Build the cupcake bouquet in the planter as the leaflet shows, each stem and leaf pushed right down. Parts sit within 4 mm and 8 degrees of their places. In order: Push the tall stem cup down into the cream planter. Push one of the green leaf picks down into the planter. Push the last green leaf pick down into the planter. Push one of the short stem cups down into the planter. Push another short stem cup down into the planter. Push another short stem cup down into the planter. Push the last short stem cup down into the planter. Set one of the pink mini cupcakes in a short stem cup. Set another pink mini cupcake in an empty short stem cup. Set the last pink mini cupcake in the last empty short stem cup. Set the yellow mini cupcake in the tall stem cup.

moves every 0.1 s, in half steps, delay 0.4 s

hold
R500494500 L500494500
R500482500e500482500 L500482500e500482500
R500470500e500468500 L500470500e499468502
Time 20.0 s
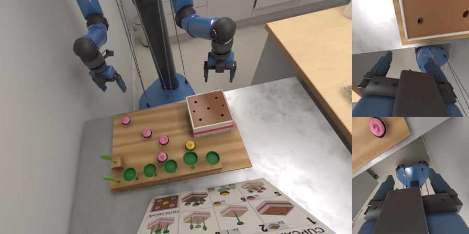C559 R405647381500600500401500516094e386609456 L526646381500600500401500516094e495613450

R502468501e499466502 L499468502e499466502
R500480503e499480502 L499480502e499478502
hold
L500500500
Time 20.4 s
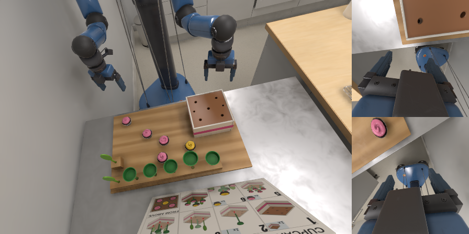C559 R405644381500600500401500516094e386607456 L526644381500600500401500516094e495611450

hold
hold
hold
B501501501
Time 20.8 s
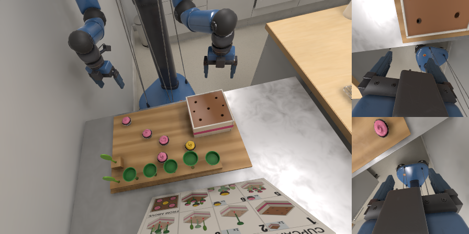C559 R405640382500600500401500516094e386602456 L526640381500600500401500516094e495606450

B505503506
B511507512
B517510518
B522513523
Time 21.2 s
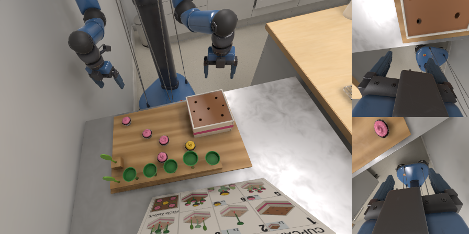C559 R405640381500600500401500516094e386602456 L526640381500600500401500516094e495606450

B526516528
B529519531
B531520533
B533521535
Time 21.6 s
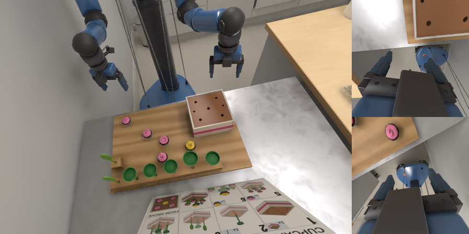C559 R413640375500600500401500512094e390602450 L533640380500600500401500511094e499606448

B533521536
B532521536
B530520534
B528518531
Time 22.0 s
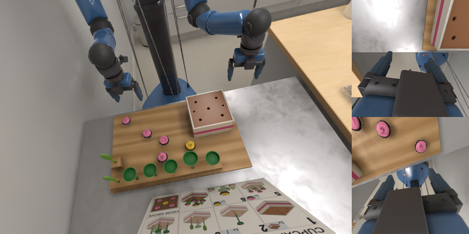C559 R432640359500600500400500502094e401602433 L552640375500600500400500502094e510606441

B525515527
B520512522
B515510517
B510506511
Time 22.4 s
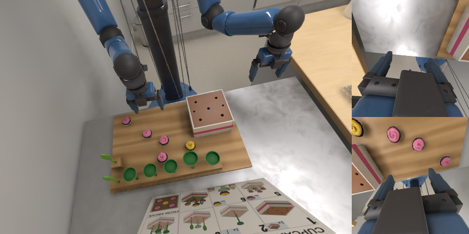C559 R455641344500600500400500491094e417602414 L573640373500600500400500491094e524606434

B505503505
hold
hold
hold
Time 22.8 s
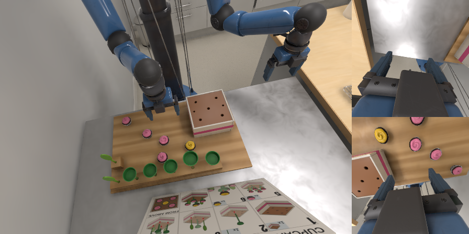C559 R470641337500600500401500485094e428602403 L585641374500600500401500485094e533606431

hold
hold
R515488470493496499500 L531502529500488500500
R529476441484494497468 L559500560500476500500
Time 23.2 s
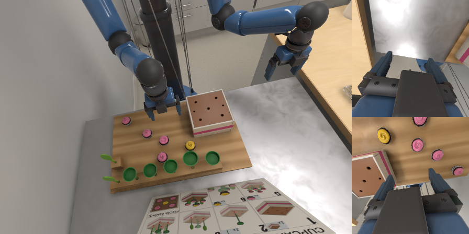C559 R470640337500600500401500484094e429602402 L585640374500600500401500484094e534606430

R542470420478492495500 L567498575500472500500
R547470407477490493500 L561498573500476500500
R548470399474490494500 L537500547500486500500
R547470398472490492500
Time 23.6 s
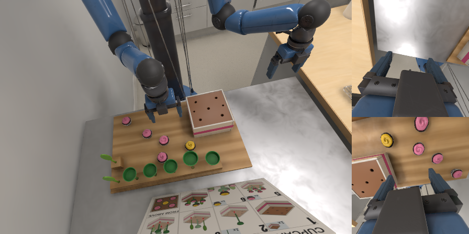C559 R472639332501600496402500482094e430602401 L589640378500600500402500478094e535606431

R548468399472490492500
R547468401474490494500 L497498497501500498500
R540476416477490493500
R531484435481492494500
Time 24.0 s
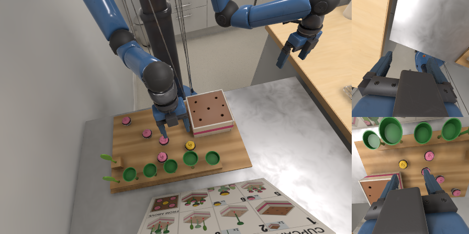C559 R483632312506598479403500475062e436595391 L600640391500600499407499464094e538606435

R518492466
hold
R500500500498500499500
hold
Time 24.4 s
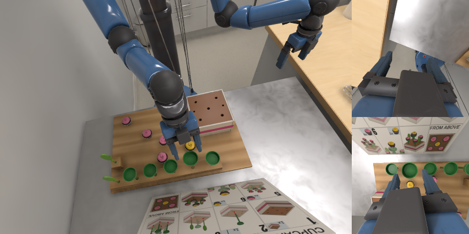C559 R492627292513592463405500468062e442586381 L600640390500600500407500464094e538606435

hold
hold
hold
R497510503
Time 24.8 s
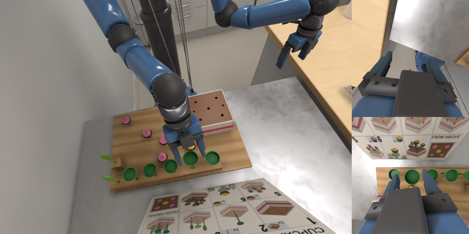C559 R494626289514591460406500467062e443583379 L600640390500600500407500464094e538606435

R496522505
R495530503
R497530500
R500524500 L500500500
R501516498500500500482
